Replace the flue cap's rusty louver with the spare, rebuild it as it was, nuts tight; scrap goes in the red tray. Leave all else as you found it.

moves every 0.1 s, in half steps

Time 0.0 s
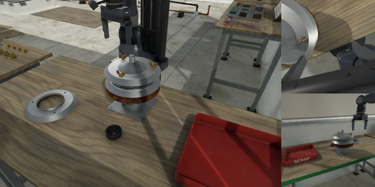C536 R476570434500600501420499561110e484499518

hold
B500504500
B499515500
R502500500 B499530500
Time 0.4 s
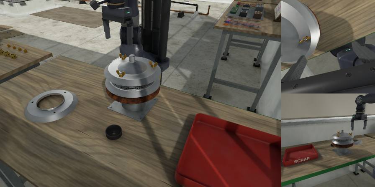C536 R479570433500600501420500561110e486499517

B498543500
B497552500
B497558499
B498560499
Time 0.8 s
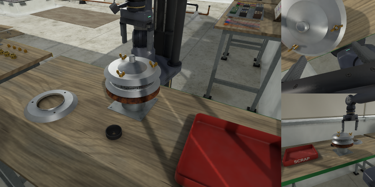C536 R498570419500600501421499561110e503499504

B498557500
B497550500
B498541500
B499529500
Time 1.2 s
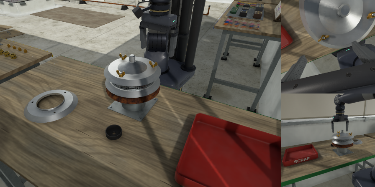C536 R516570407500600501420499561110e522499492

B499514500
hold
hold
hold
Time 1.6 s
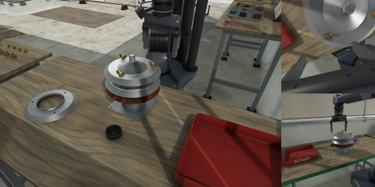C536 R517570407500600501421499561110e525499490

hold
hold
hold
R493484497498506500500
R482470491498516500500
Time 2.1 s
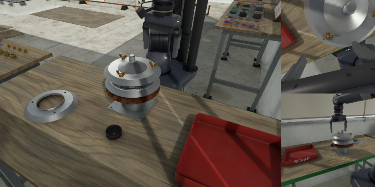C536 R517569406500600500422499562110e525499490

R455464476498542500500
R427468459500566500460
R409478448500582498460
R402488445500590498460
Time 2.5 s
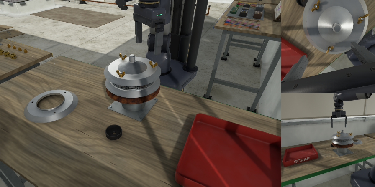C536 R503562398500600500456500590100e522500481

R405496447500588500460
R412500452500580502460
R432502464500562502460
R459500479498538500460
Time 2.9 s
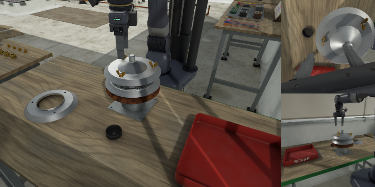C536 R485562387500600501512499599064e515504466

R482498491498518500464
hold
R500500502
R500500502
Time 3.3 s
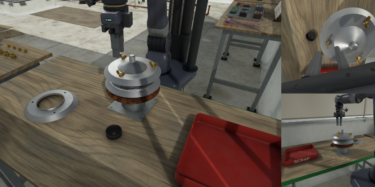C536 R482562386500600500520500598029e514504465

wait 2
R500498502
hold
R501498504
hold
R498498502
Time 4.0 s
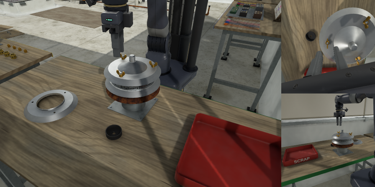C536 R482562386500600500520500598028e514504465

hold
R500508502
R502526500502500500500
R502550498
R502576498
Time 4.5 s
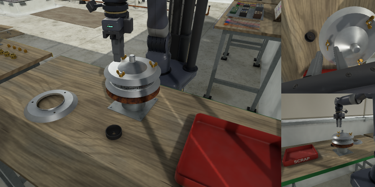C536 R483568386500600501520499598028e514505464

R502576500
R502560500
R500532500
R498512502
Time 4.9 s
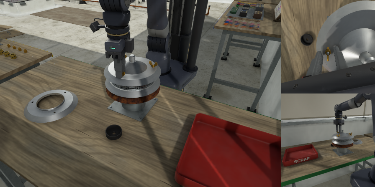C536 R483581385500600501520499598028e513505462

hold
hold
R500498502500500500472
hold
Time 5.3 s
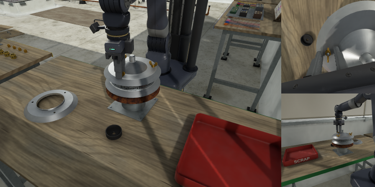C536 R483581385500600501520499598026e513505462

R500498502
hold
hold
hold
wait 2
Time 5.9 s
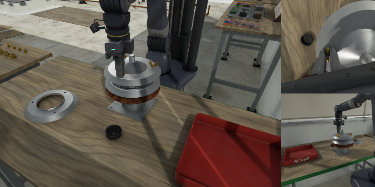C536 R483581385500600501520499598011e513505462

R500498502500486500500
R500498502500468500500
R498498502500440500500
R498498502500412500500
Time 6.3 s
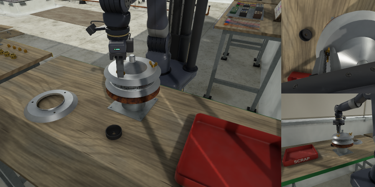C536 R483581385500600501488499599011e513505462

R498498502500400500500
R498498502500400498500
R498498502500398498500
R498498502500406500500
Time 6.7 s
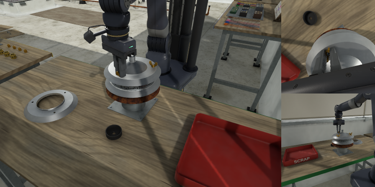C536 R483581385500600501424500565011e513505462

R498498502500444500500
R498498502500478500527
R498496502
R500494498
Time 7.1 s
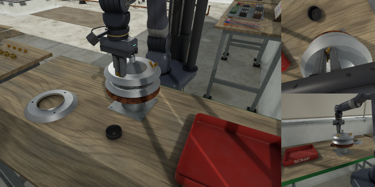C536 R483581385500600501414500550011e513505462

R500492480
R504494458
R519500460
R534500473
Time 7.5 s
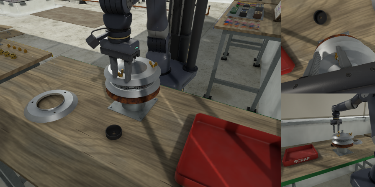C536 R485580378500600502414499551039e512507457

R544500498
R543500520
R531498543
R512498553
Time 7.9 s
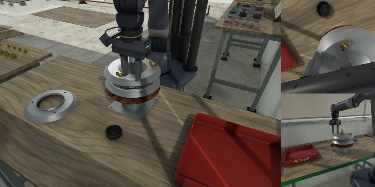C536 R493581383500600501414499550038e516505461

R486498545
R465498529
R454500507
R454500484
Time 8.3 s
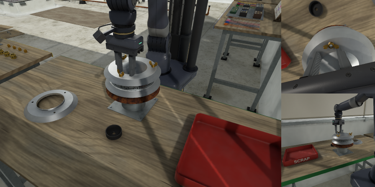C536 R486580387500600501414500551038e515504465

R471500463
R489498451
R513498459
R532498476
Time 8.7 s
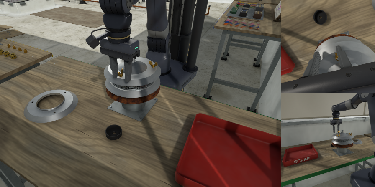C536 R485580378500600502414499551039e512508457

R543498500
R544500520
R532500541
R512498551
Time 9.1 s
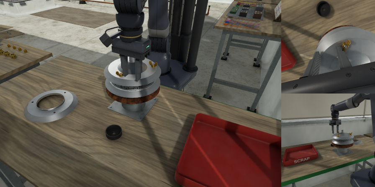C536 R493581383500600501414499550038e516505461

R486498545
R467498531
R456500506
R454498484
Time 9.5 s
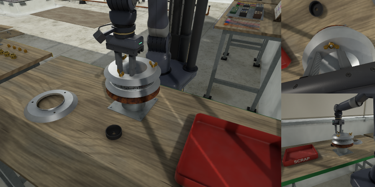C536 R486580386501600501414500551038e515504465

R469498463
R487500454
R515500459
R534498473
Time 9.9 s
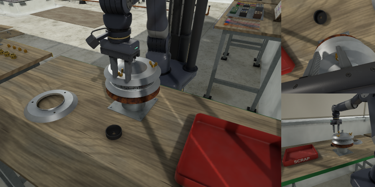C536 R485580378500600502414499551039e512508457

R542498498
R543500522
R531498543
R512498551
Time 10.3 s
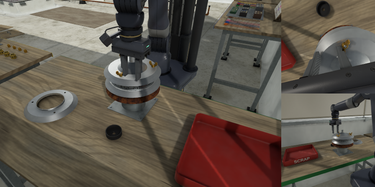C536 R493580383500600501414499550038e516505461

R486498543
R467500531
R456500506
R454498484
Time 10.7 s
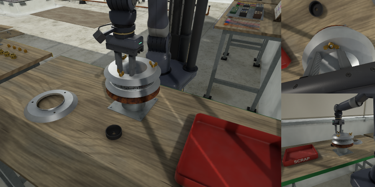C536 R486580386501600501414500551038e515504465

R471498463
R487498454
R513500459
R534500473
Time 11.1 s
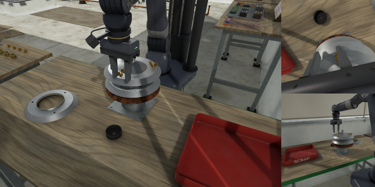C536 R485580378500600502414499551039e512508457

R544498498
R545498522
R531498543
R512500551
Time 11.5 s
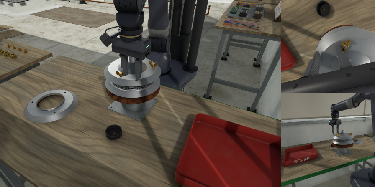C536 R493580383500600501414499550038e516505461

R486498543
R467498529
R458498502
R459498477
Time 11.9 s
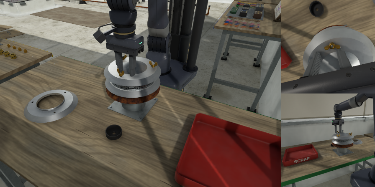C536 R487580386501600501414500551038e515504465

R473500475
R489500486500500500484
R495498505
R491500518
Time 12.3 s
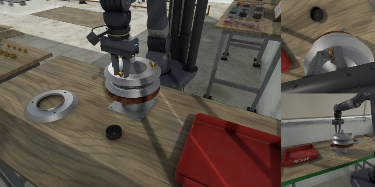C536 R484580384501600501414500551023e513506461

R493500518
hold
hold
R498498502500500500478
hold
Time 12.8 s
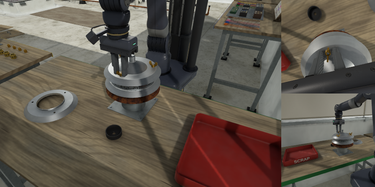C536 R483580386500600501414500551022e513505463

hold
hold
R500500502
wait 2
R498494502
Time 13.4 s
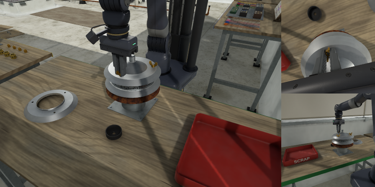C536 R483580385500600501414500551011e513505463

R498488502
hold
hold
hold
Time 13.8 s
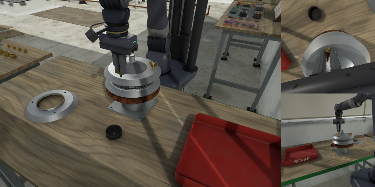C536 R483579385501600501414500551011e513505463

R500482502
R500466500
R502456491500504500500
R506460478500510500500
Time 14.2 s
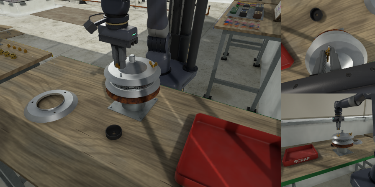C536 R483572384500600501415500553011e513505463

R512492455500516500500
R516532434500522500500
R518564421500528500500
R518580421498528500500
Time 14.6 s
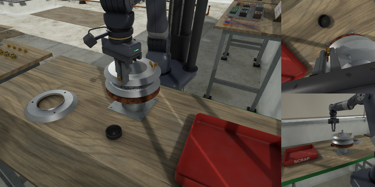C536 R487580369500600502425499567011e512510451

R518588423498528500500
R518594423498528500500
R517596428498526500500
R516596434498524500500
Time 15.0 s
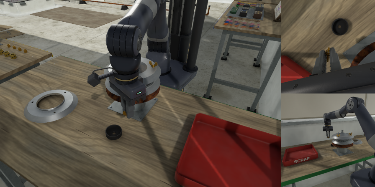C536 R491601353500600502440499580011e511521435

R515598438498522500500
R512596447498518500500
R507584464500512500500
R505562483500506500500
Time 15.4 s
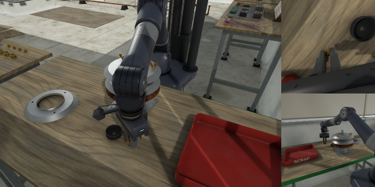C536 R493621343500600502450498587011e510535422

R501544496
R500528500498502498500
R498514502
hold
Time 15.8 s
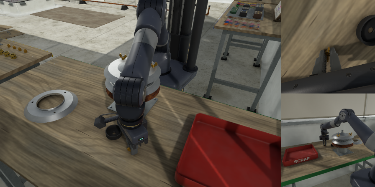C536 R493626342500600501451499587011e510538420

hold
R499500504500498500516
hold
hold
